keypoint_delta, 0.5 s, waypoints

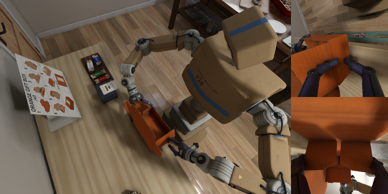R 40 876 336, 45 54 -72, 85 0 53, 126, tips 0 -86 138, 0 81 142. L 184 837 152, -45 76 47, 32 63 -71, 10, tips 0 18 146, 0 -9 143. Base. Camera 1781, 5 88 47, 100 -6 0

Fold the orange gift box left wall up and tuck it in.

R504502496503499500502498501t500512505i500484506 L477490546555543401518545457t500500500i500470508 B500500500
